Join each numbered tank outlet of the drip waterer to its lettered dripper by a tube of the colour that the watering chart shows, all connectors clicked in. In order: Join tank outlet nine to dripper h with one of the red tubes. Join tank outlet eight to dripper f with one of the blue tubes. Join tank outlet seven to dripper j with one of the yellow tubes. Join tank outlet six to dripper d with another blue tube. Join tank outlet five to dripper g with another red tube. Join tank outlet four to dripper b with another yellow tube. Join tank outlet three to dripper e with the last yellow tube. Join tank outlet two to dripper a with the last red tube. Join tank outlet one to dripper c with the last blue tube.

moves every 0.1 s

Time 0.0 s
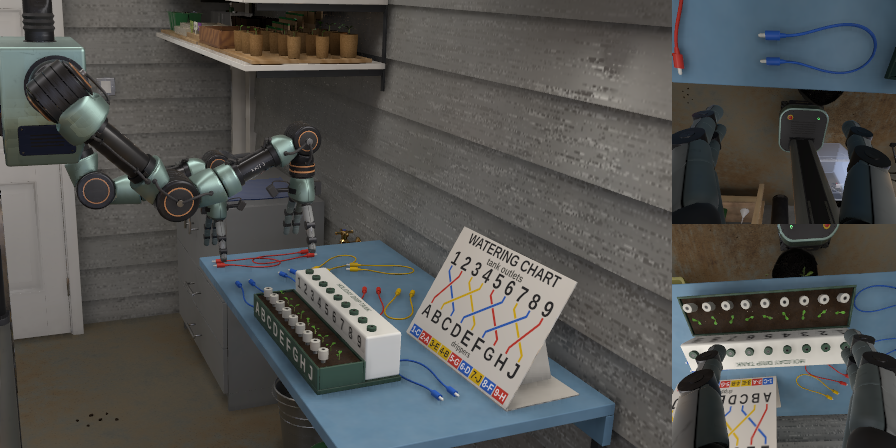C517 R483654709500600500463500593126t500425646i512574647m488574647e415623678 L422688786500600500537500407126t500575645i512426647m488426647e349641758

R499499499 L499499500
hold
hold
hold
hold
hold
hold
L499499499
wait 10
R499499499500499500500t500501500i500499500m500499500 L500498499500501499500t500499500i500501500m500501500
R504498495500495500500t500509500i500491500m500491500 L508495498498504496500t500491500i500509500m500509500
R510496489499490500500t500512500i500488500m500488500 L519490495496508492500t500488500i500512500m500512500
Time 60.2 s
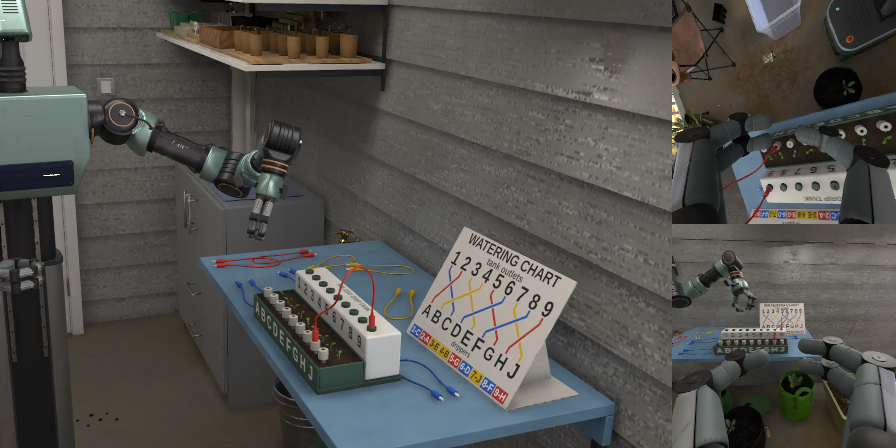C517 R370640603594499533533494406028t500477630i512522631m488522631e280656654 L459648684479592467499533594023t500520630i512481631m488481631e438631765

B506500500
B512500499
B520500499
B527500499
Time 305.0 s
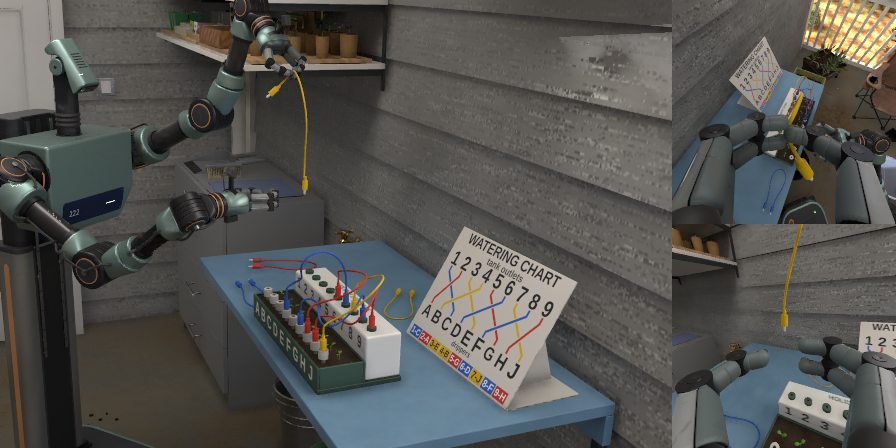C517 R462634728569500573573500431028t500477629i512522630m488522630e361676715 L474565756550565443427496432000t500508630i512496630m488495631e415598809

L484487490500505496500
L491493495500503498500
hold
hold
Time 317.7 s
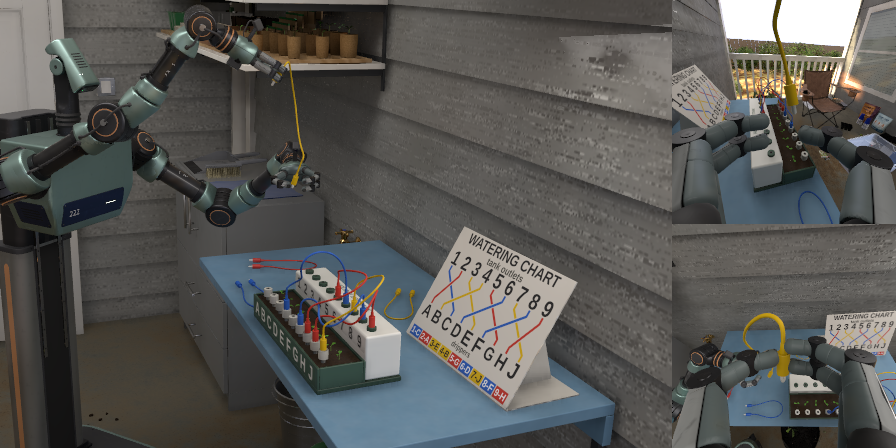C517 R468566753578553534540500408006t500487629i512508630m488511630e369594735 L477641781511514402401500488028t500523629i512478630m488478630e415681869

hold
hold
hold
hold
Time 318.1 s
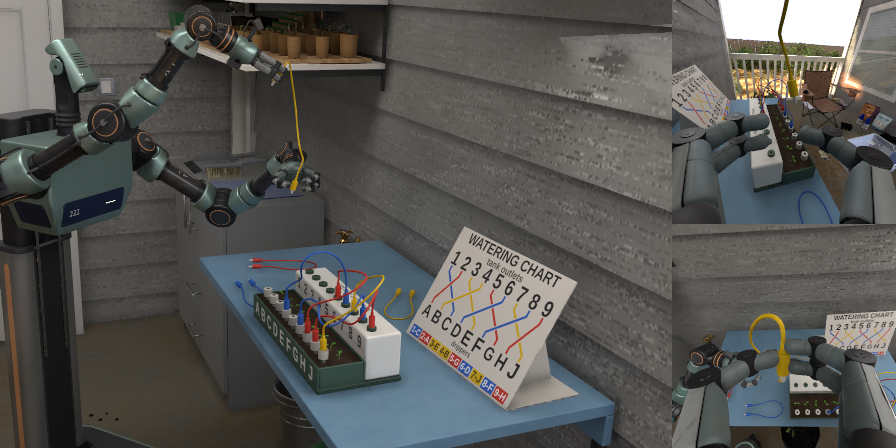C517 R468566753578553534540500408006t500487629i512508630m488511630e369594735 L477641781511514402401500488028t500523629i512478630m488478630e415681869

hold
hold
hold
hold
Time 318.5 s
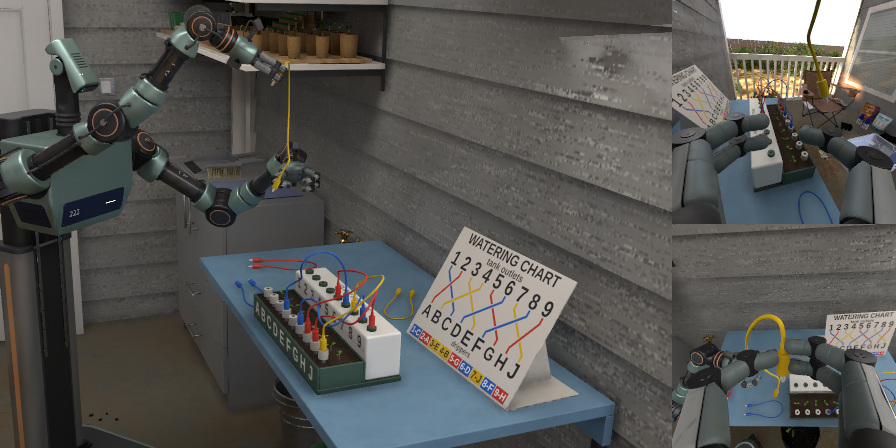C517 R468566753578553534540500408006t500487629i512508630m488511630e369594735 L477641781511514402401500488028t500523629i512478630m488478630e415681869

hold
hold
hold
hold
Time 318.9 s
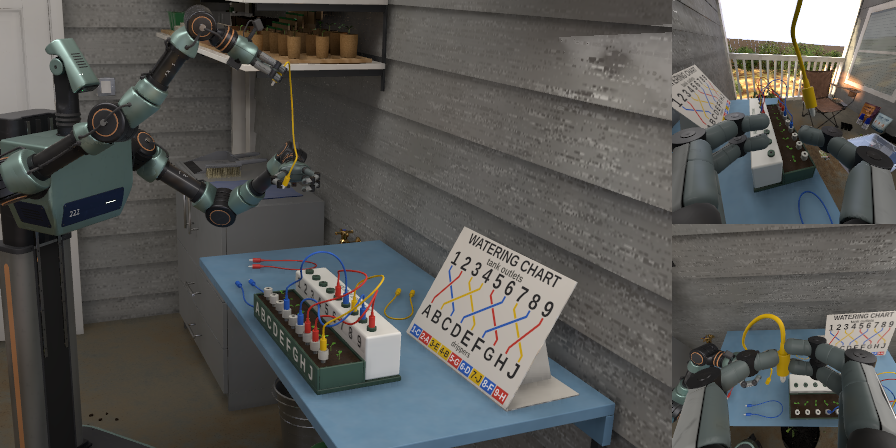C517 R468566753578553534540500408006t500487629i512508630m488511630e369594735 L477641781511514402401500488028t500523629i512478630m488478630e415681869

hold
hold
hold
hold
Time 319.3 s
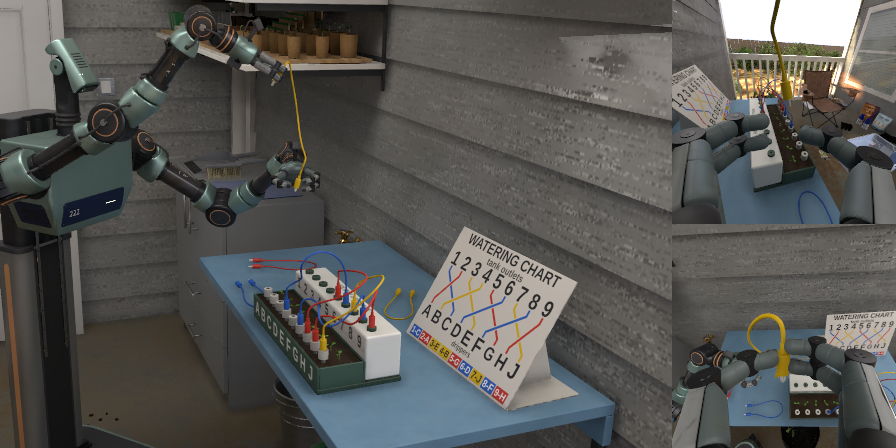C517 R468566753578553534540500408006t500487629i512508630m488511630e369594735 L477641781511514402401500488028t500523629i512478630m488478630e415681869

hold
hold
hold
hold
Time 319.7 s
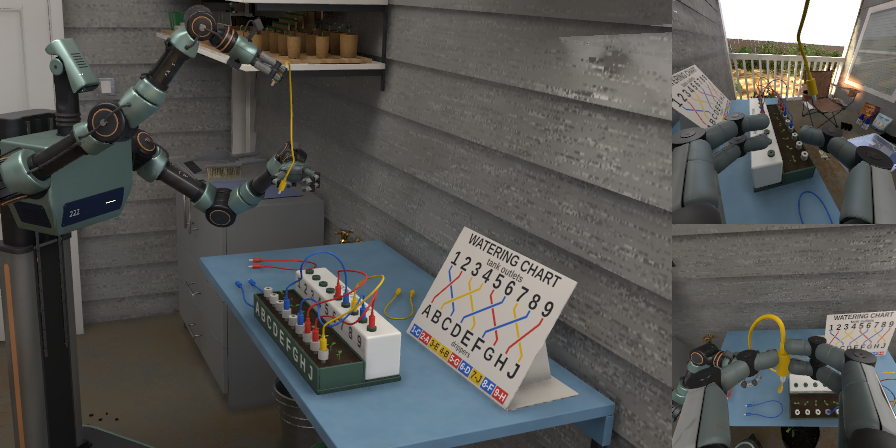C517 R468566753578553534540500408006t500487629i512508630m488511630e369594735 L477641781511514402401500488028t500523629i512478630m488478630e415681869

hold
hold
hold
hold
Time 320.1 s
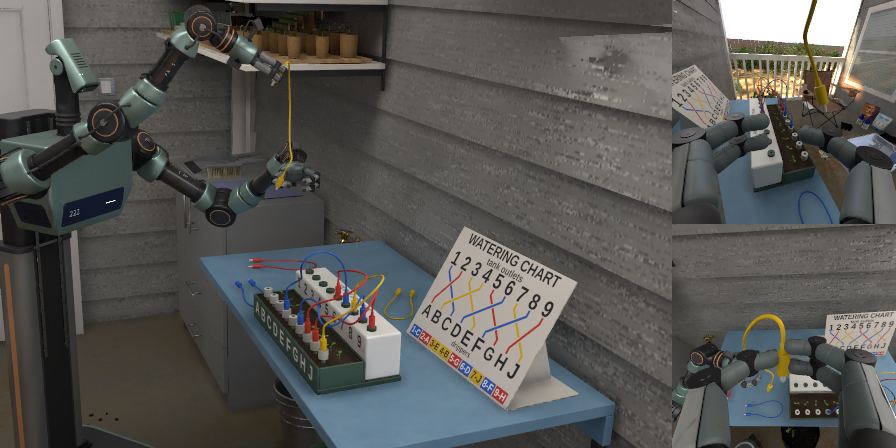C517 R468566753578553534540500408006t500487629i512508630m488511630e369594735 L477641781511514402401500488028t500523629i512478630m488478630e415681869

hold
hold
hold
hold
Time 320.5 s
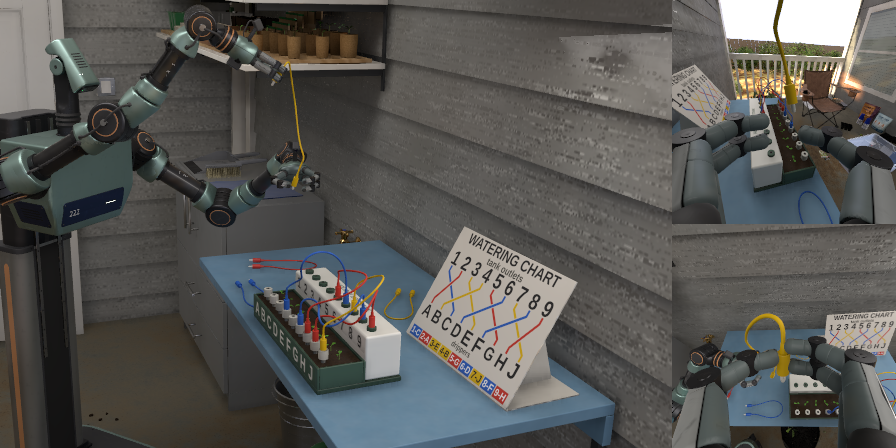C517 R468566753578553534540500408006t500487629i512508630m488511630e369594735 L477641781511514402401500488028t500523629i512478630m488478630e415681869

hold
hold
hold
hold
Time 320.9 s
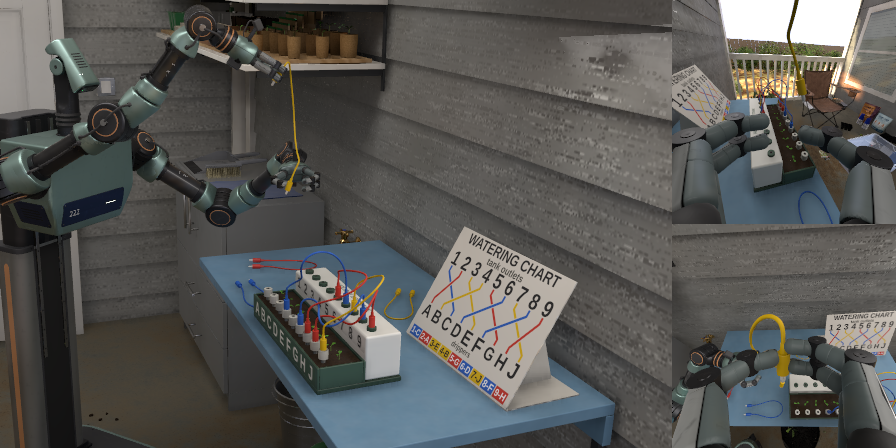C517 R468566753578553534540500408006t500487629i512508630m488511630e369594735 L477641781511514402401500488028t500523629i512478630m488478630e415681869

hold
hold
hold
hold
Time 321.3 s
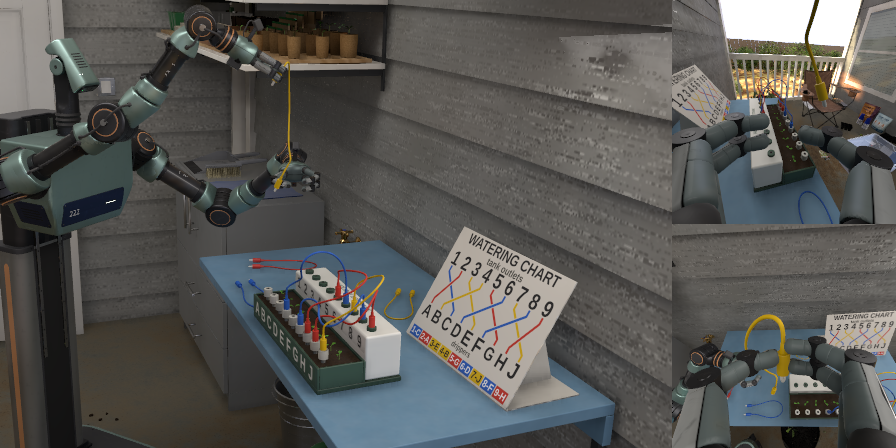C517 R468566753578553534540500408006t500487629i512508630m488511630e369594735 L477641781511514402401500488028t500523629i512478630m488478630e415681869

hold
hold
hold
hold
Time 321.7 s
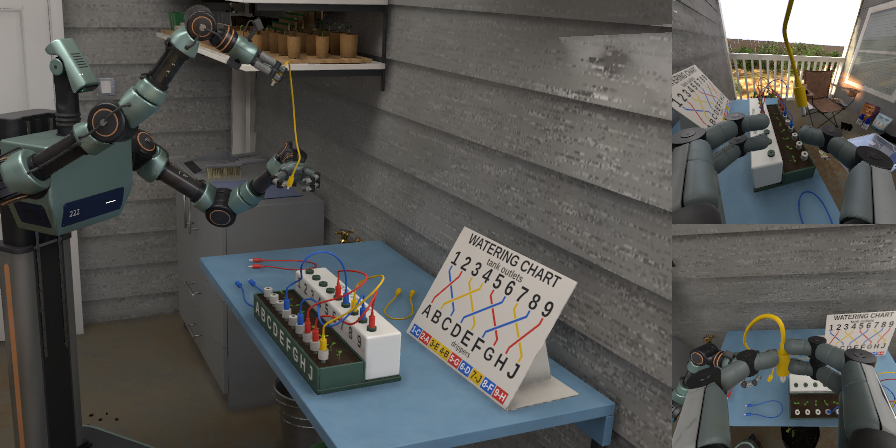C517 R468566753578553534540500408006t500487629i512508630m488511630e369594735 L477641781511514402401500488028t500523629i512478630m488478630e415681869

hold
hold
hold
hold
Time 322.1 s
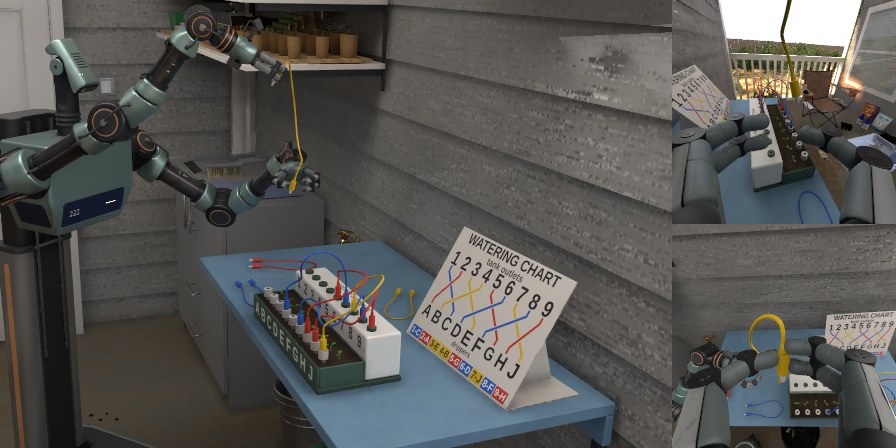C517 R468566753578553534540500408006t500487629i512508630m488511630e369594735 L477641781511514402401500488028t500523629i512478630m488478630e415681869

hold
hold
hold
hold
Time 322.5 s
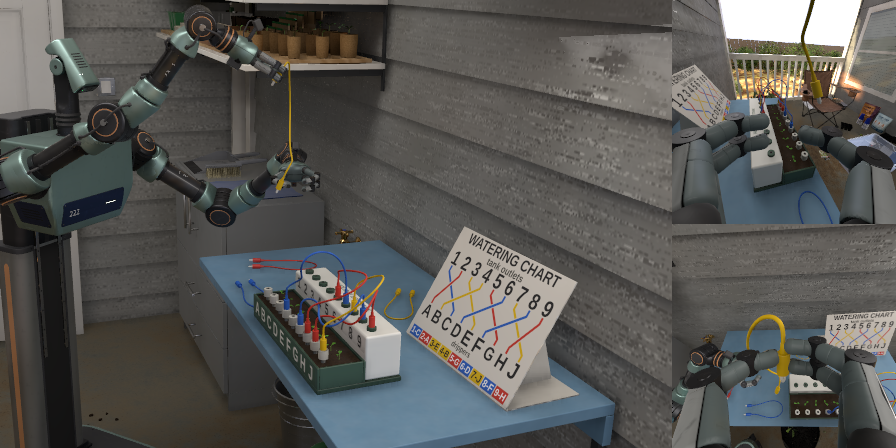C517 R468566753578553534540500408006t500487629i512508630m488511630e369594735 L477641781511514402401500488028t500523629i512478630m488478630e415681869

hold
hold
hold
hold
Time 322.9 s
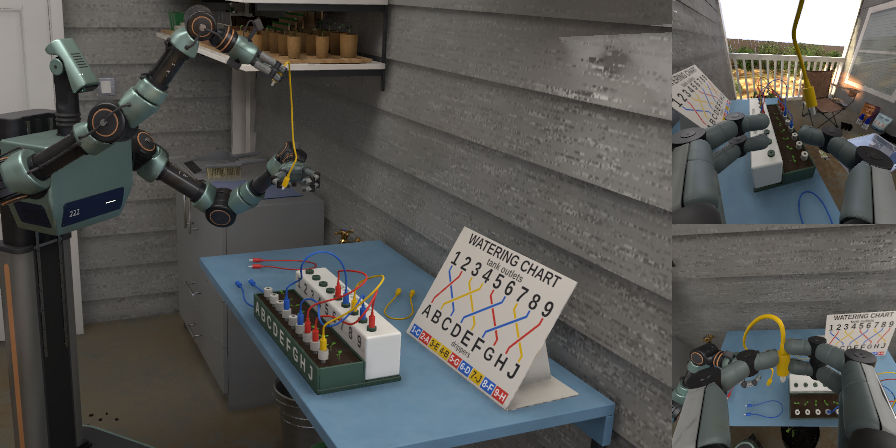C517 R468566753578553534540500408006t500487629i512508630m488511630e369594735 L477641781511514402401500488028t500523629i512478630m488478630e415681869

hold
hold
hold
hold
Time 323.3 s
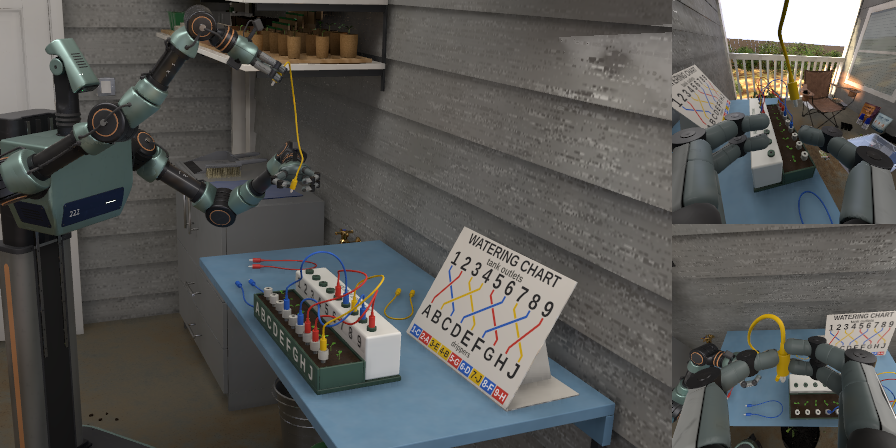C517 R468566753578553534540500408006t500487629i512508630m488511630e369594735 L477641781511514402401500488028t500523629i512478630m488478630e415681869

hold
hold
hold
hold
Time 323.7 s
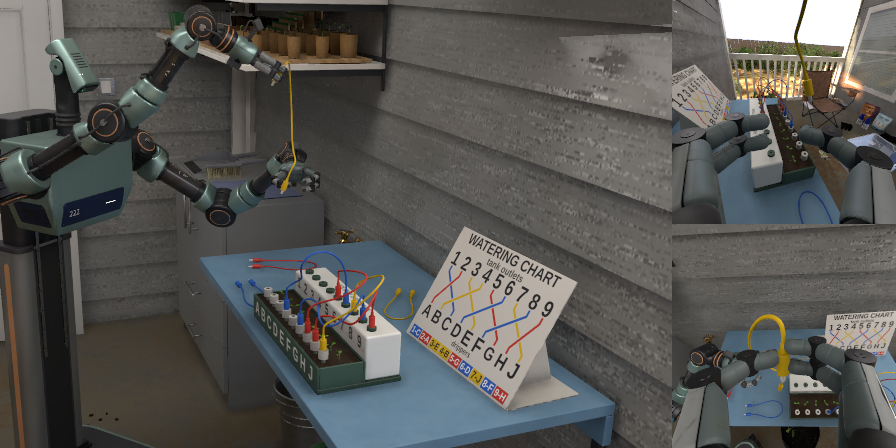C517 R468566753578553534540500408006t500487629i512508630m488511630e369594735 L477641781511514402401500488028t500523629i512478630m488478630e415681869

hold
hold
hold
hold
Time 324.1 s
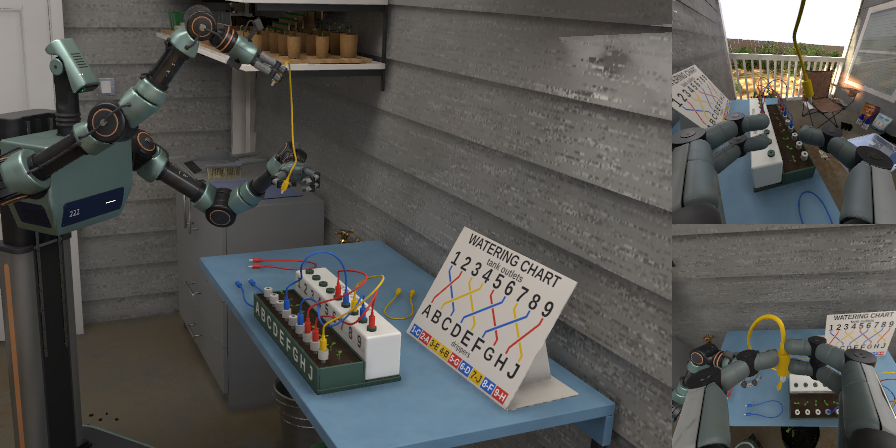C517 R468566753578553534540500408006t500487629i512508630m488511630e369594735 L477641781511514402401500488028t500523629i512478630m488478630e415681869

hold
hold
hold
hold
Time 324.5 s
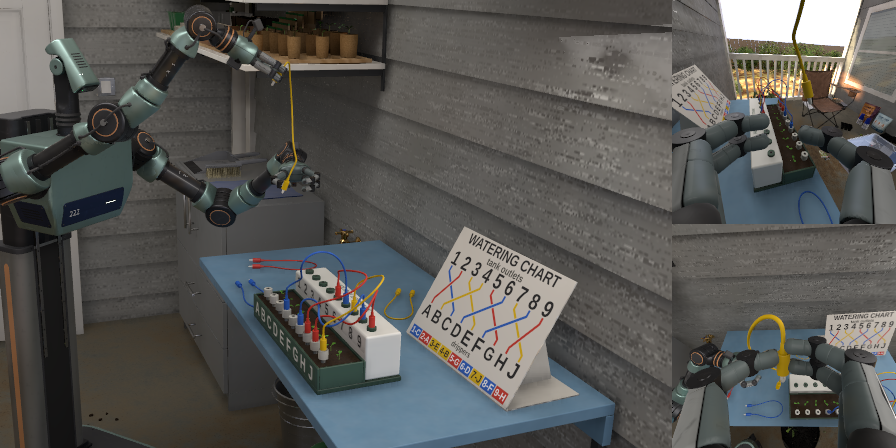C517 R468566753578553534540500408006t500487629i512508630m488511630e369594735 L477641781511514402401500488028t500523629i512478630m488478630e415681869

hold
hold
hold
hold
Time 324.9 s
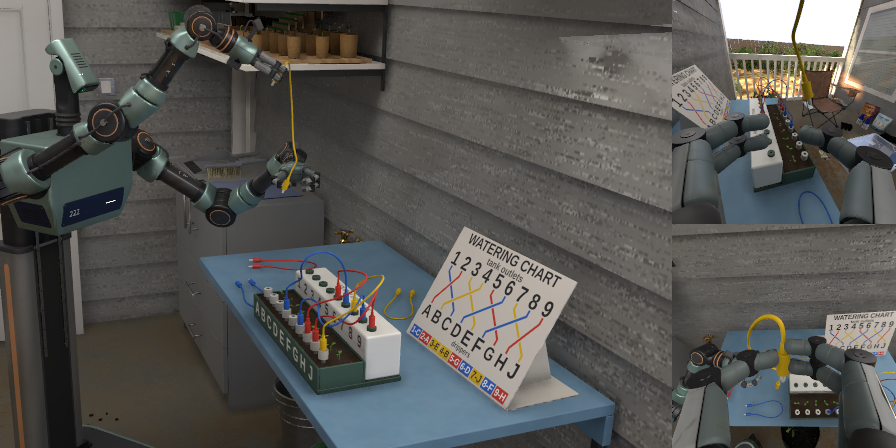C517 R468566753578553534540500408006t500487629i512508630m488511630e369594735 L477641781511514402401500488028t500523629i512478630m488478630e415681869

hold
hold
hold
hold
hold
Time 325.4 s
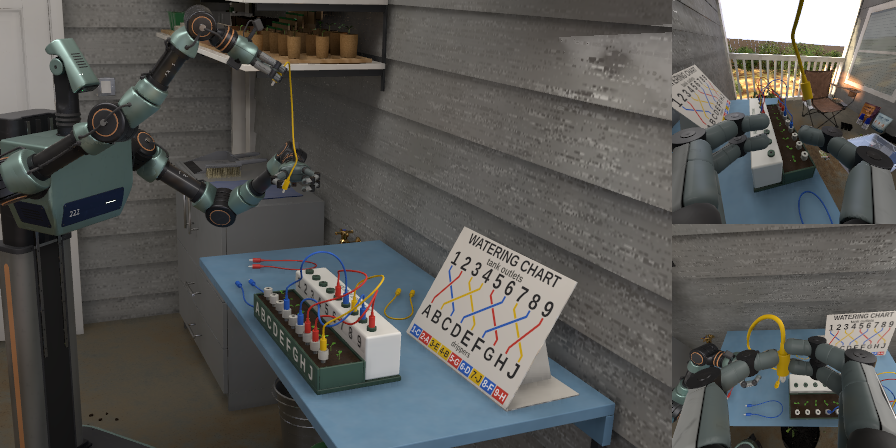C517 R468566753578553534540500408006t500487629i512508630m488511630e369594735 L477641781511514402401500488028t500523629i512478630m488478630e415681869

hold
hold
L497495496502502502500
L495491491504504506500
L493486484506506510500
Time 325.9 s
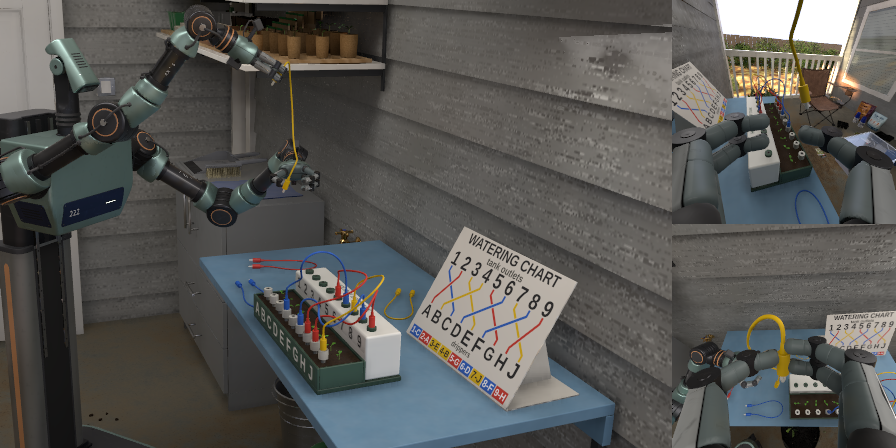C517 R468566754578553534540500408006t500487629i512508630m488511630e369594735 L476640779508517402400496491028t500523629i512478630m488478630e417680865

L491484479508507513500
L490484473509508515500
L491487469509508514500
L492493471507505509500
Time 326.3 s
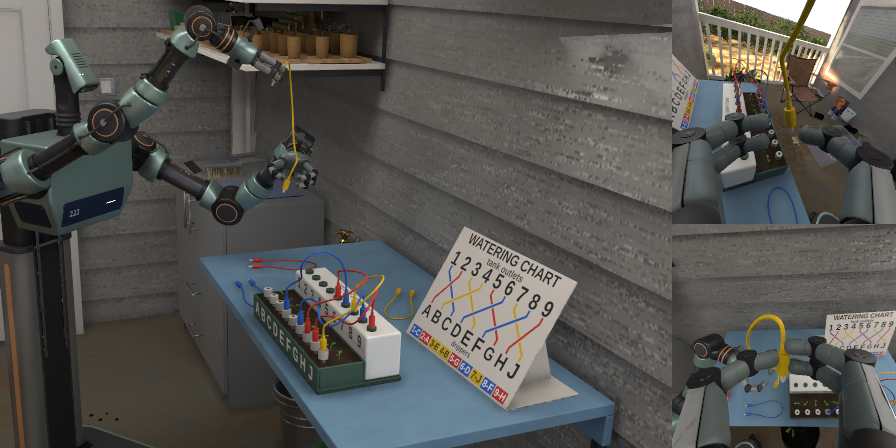C517 R468566753578553534540500408006t500487629i512508630m488511630e369594735 L473635769493528404403478500028t500523629i512478630m488478630e424673847

L494499477503502503500
R497499501 L496503483501500501500
L498502488
L498501494
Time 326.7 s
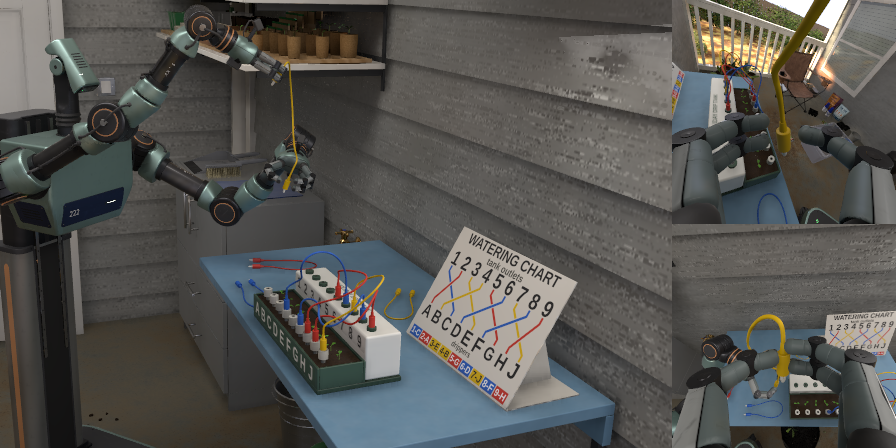C517 R468566754578553534540500408006t500487629i512508630m488511630e369593735 L471636761490531405403474501028t500523629i512478630m488478630e424672839

hold
hold
hold
hold
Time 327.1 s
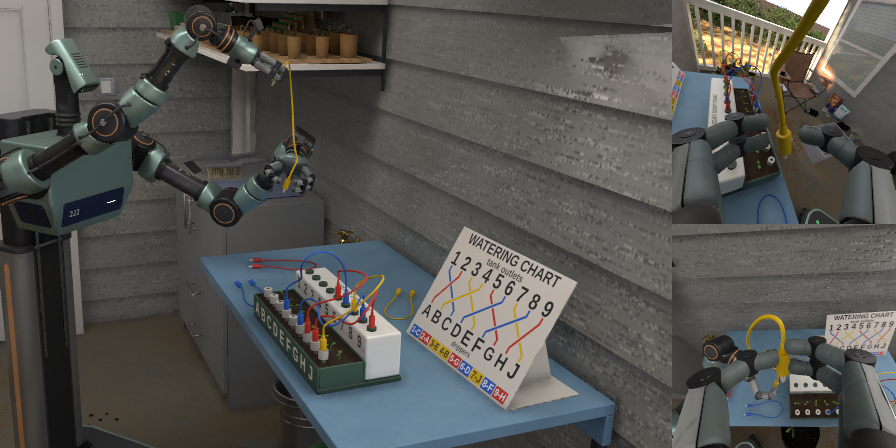C517 R468566754578553534540500408006t500487629i512508630m488511630e369593735 L471636761491531405403474501028t500523629i512478630m488478630e423672839

hold
hold
hold
L499498501499500500500
L499498503
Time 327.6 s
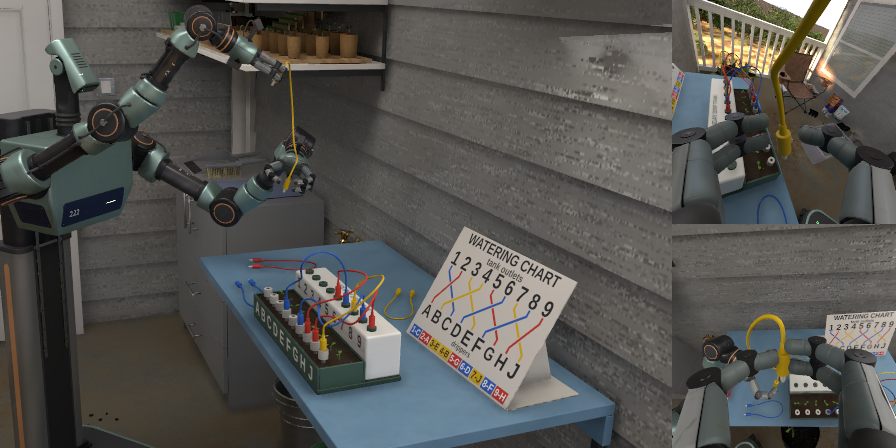C517 R468566753578553534540500408006t500487629i512508630m488511630e369593735 L472636761491530405403474501028t500523629i512478630m488478630e423672839

L499498504498500499500
L499498504498500499500
hold
hold
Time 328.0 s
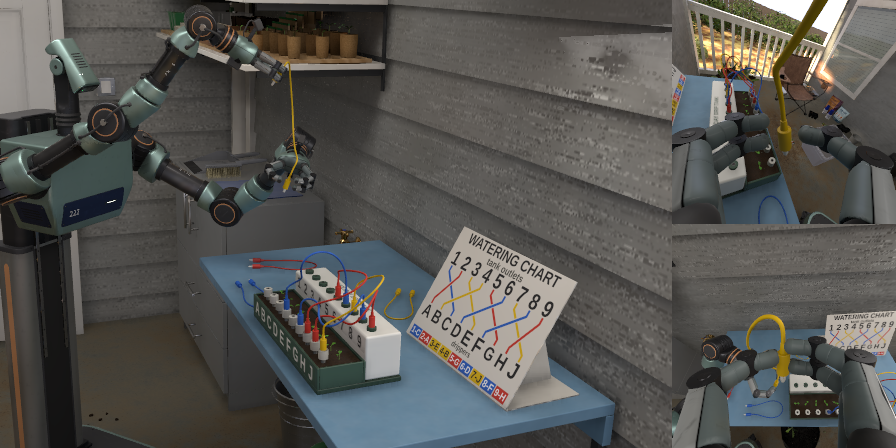C517 R468566754578553534540500408006t500487629i512508630m488511630e369593735 L472635763491528405403475502028t500523629i512478630m488478630e423673841

hold
L499499501t500495500i500504500m500504500
L499499502499499500500t500494500i500505500m500505500
Li500505500m500505500
Lt500497500i500505500m500505500
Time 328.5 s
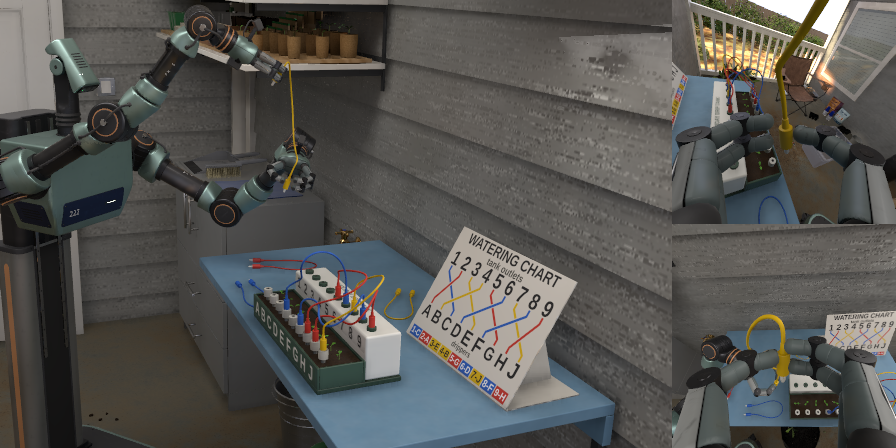C517 R468566754578553534540500408006t500487629i512508630m488511630e369593735 L472636763492528404403475501018t500517629i512483630m488483630e423673842

Lt500498500i500505500m500505500
L498498499t500498500i500505500m500505500
Lt500497500i500505500m500505500
R498501499501499500500 Lt500496500i500505500m500505500
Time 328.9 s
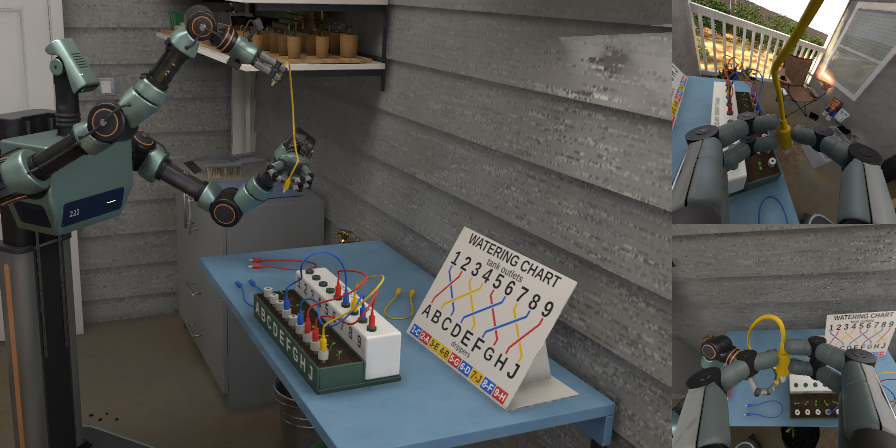C517 R468566753578553534540500408006t500487629i512508630m488511630e369593735 L472635763492528404403475501010t500515630i512488631m488488631e423673842

R499509494502496501500 Lt500501500i500505500m500502500
R501520488503492501500 Lt500498498i500502499m500502499
R502534479505487501500 Lt500491495i500506496m500507496
R501544474507483501500 L499500498t500486492i500510494m500511494
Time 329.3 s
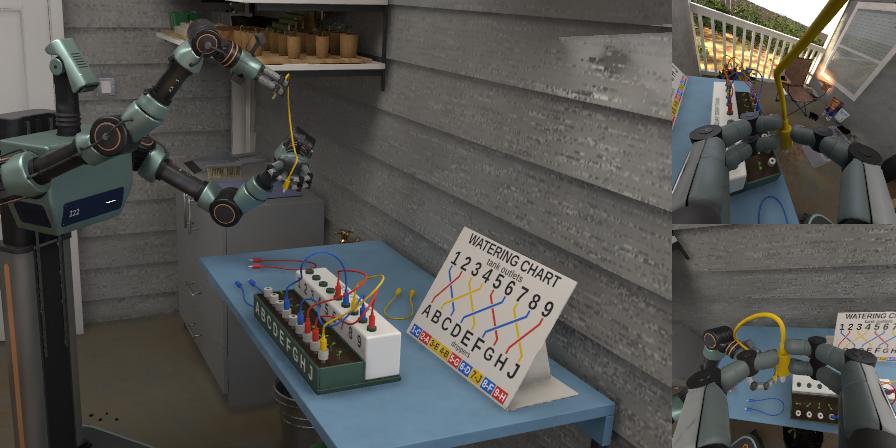C517 R469576748571552547552505415006t500487629i512508630m488511630e371600730 L472635763492528404403475501007t500514629i512491630m488490630e423673842

R499552468509482500500 L502503494500498500500t500486491i500511493m500512493
R496554466509482498500 L505508489500496499500i500511494
R493556464508485497500 L508513484500494498500t500487492
R492555463507488496500 L511517480499491497500m500512494
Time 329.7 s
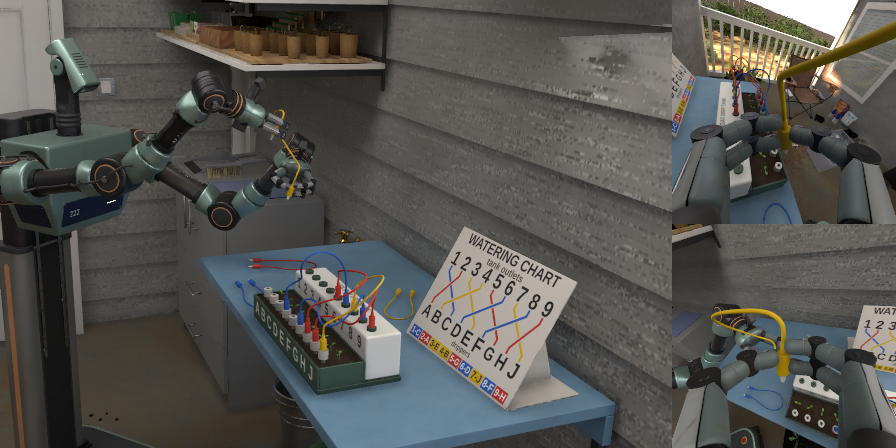C517 R468599735560544567570512430006t500487629i512508630m488511630e374621717 L475640758498528404403476495006t500513629i512491630m488490630e422675839

R492553463507491496500 L514522475499489496500
R491554462507494496500 L516527471499487495500
R489554462506496496500 L518529468500484493500
R488554463505497496500 L519529467500483492500
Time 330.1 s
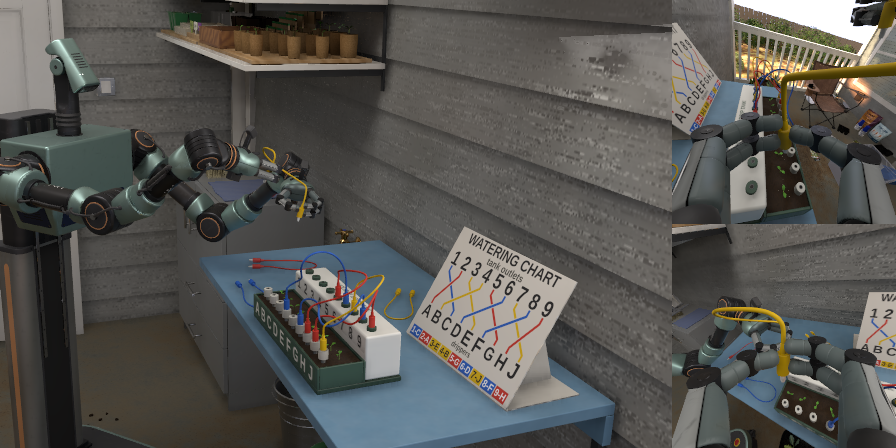C517 R464621720556534575576514437006t500487629i512508630m488511630e371640707 L483651746518526405404483477006t500513629i512491630m488490631e415682831

R486553464504498496500 L519529468500482490500
R485553465504500497500 L518531469501481488500
R483554467503501496500 L516534471502481487500
R483554470503501495500 L514534472503482487500
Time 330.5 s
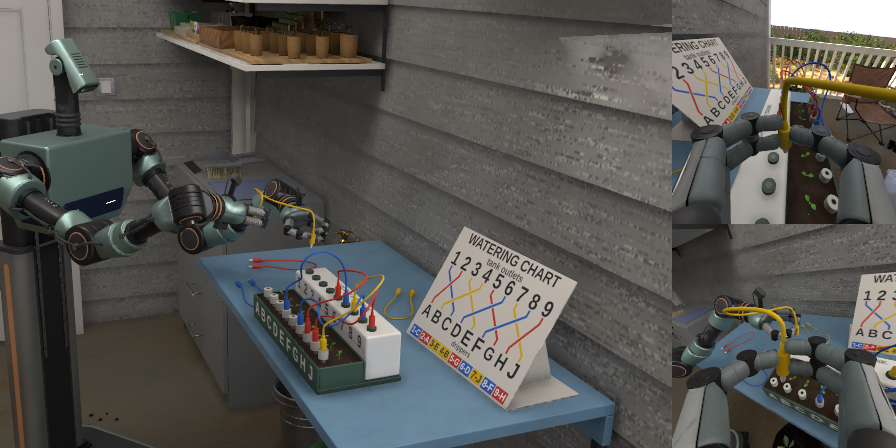C517 R458643705558527577577512437006t500487629i512508630m488511630e363657700 L491664733545522413411499454006t500513629i512491630m488490631e404689819

R482558473503502493500 L515532471503486489500
R482558477503503491500 L516525470502491492500
R486558484502505488500 L517517473501495495500
R490556491502507486500 L516512477
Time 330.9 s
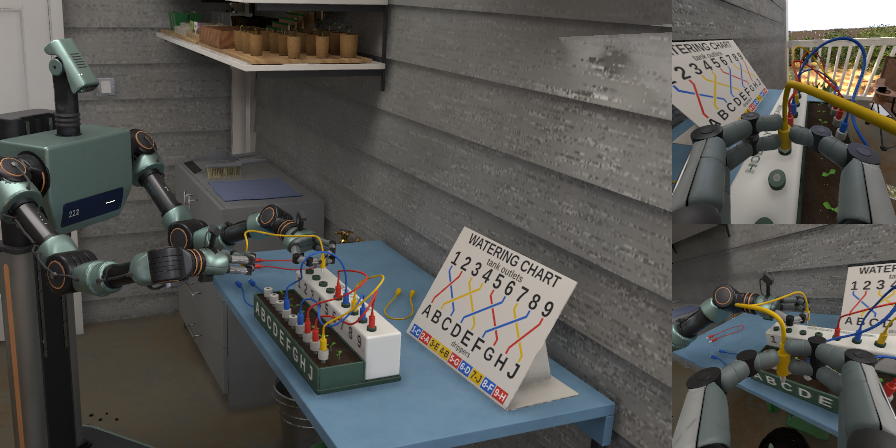C517 R452667696565515574575503434006t500487629i512508630m488511630e352674697 L498674721556519420418509444006t500513629i512491630m488490631e399687809

R495549498501509485500 L513508482
R499540501501510486500 L510506486
R500531502501509489500 L507504490500499500500
R499522501501507493500 L505503494
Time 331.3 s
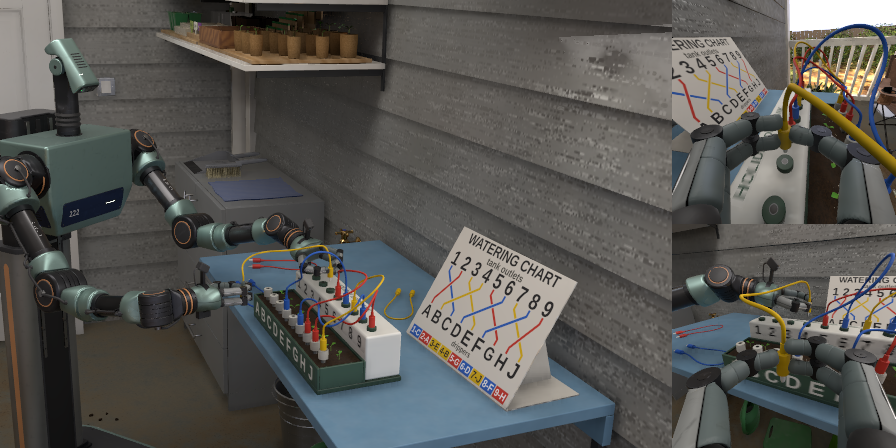C517 R452683696576502565565492425006t500487629i512508630m488511630e342688702 L502677715557519420418509443006t500513629i512491630m488490631e403681806

R499511501500504496500 L502501497
hold
hold
hold
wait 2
